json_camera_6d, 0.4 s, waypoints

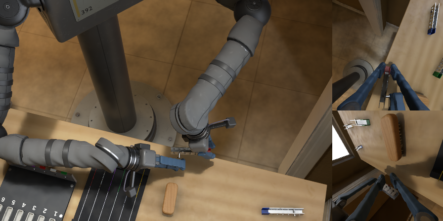R 35 162 1412, 78 17 60, -62 17 77, 15. L 129 120 1412, 28 42 86, -4 90 -43, 15. Camera 1404, -2 -44 -90
{"right": {"position": [0.035, 0.162, 1.412], "rotation": [-0.028, 0.971, -0.239, -0.620, 0.171, 0.766], "gripper": 0.015}, "left": {"position": [0.129, 0.120, 1.412], "rotation": [0.958, -0.088, -0.273, -0.039, 0.902, -0.429], "gripper": 0.015}}

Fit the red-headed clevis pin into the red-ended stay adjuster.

{"right": {"position": [0.034, 0.151, 1.415], "rotation": [-0.045, 0.966, -0.255, -0.613, 0.175, 0.771], "gripper": 0.015}, "left": {"position": [0.129, 0.120, 1.412], "rotation": [0.958, -0.088, -0.272, -0.039, 0.902, -0.429], "gripper": 0.008}}
